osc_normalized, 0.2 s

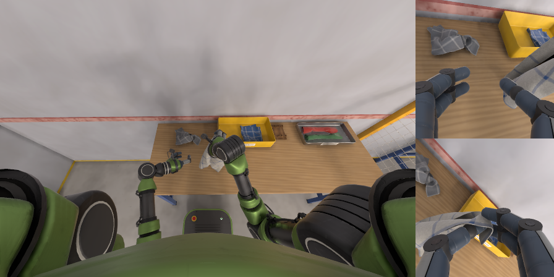R 476 -46 402, 85 -6 -53, 40 -59 70, 0, tips 0 -3 141, 12 4 144, -12 4 144. L 438 137 242, 71 -30 -64, -25 -95 18, 40, tips 0 29 146, 12 -28 147, -12 -28 147. Base. Head 0 58. Camera 101 0 978, 53 0 -85, 0 -100 0

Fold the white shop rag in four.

[0.010, -0.004, 0.002, 0.139, 0.082, -0.100, 1.00, 0.000, 0.000, 0.000, 0.000, 0.000, 0.000, 0.000, 0.000, 0.000, 0.000, 0.000, 0.000, 0.000, 0.000, 0.000, 0.37, 0.000, 0.000, 0.000, 0.000, 0.000, 0.000, 0.000, 0.000, 0.000, 0.000, 0.000, 0.000, 0.000, 0.000]
